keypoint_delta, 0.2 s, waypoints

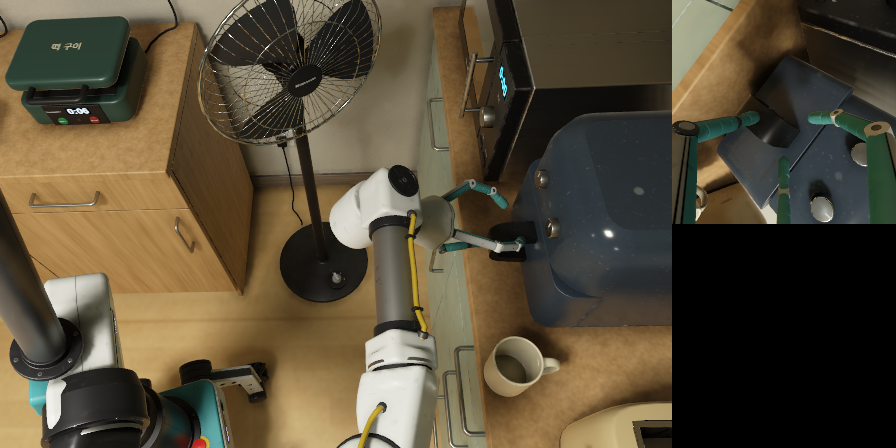R 239 812 442, 82 53 20, 52 -84 13, 70, tips 0 -42 200, 36 21 199, -36 20 199. Camera 1775, -5 87 49, 100 6 0

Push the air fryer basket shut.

R498500501508491499500497498t500502500i498499500m502499500
